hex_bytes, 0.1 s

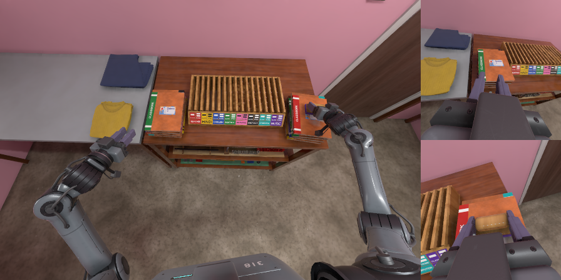R 544 653 438, 13 57 81, 99 0 -16, 69. L -317 534 239, 22 44 87, 97 -1 -24, 28. Base. Camera 789, 0 93 36, 100 0 0

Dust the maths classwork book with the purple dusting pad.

7697F972A8008008005DC800800800800800800B44800800800
